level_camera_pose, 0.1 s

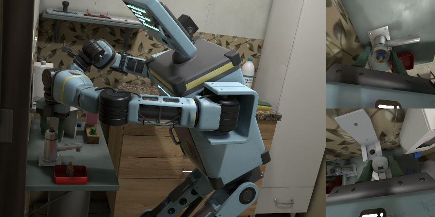R -369 458 1574, -59 79 -16, -26 0 97, 41. L -327 567 1335, 0 100 0, 97 0 -23, 55. Base. Camera 1441, 4 30 95, 99 -14 0
R408614643441579484474500597041 L418642584500600500597500477055 B500500500

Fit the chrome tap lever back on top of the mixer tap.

R408614644441579484474500597031 L418642584500600500597500524056
